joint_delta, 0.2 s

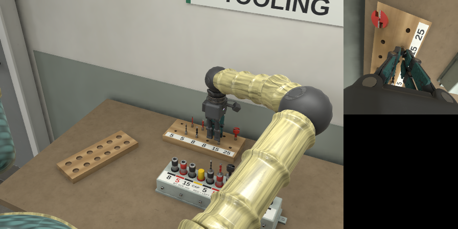R joints 114 45 45 76 -65 -70 -39, 872 -449 72, -1 0 -100, -86 52 1, 13. Torso joints 623. Base. Camera -268 -241 942, 83 -4 -56, -5 -100 -2

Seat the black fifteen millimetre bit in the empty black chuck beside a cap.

R506503508500498488501487 B500500500
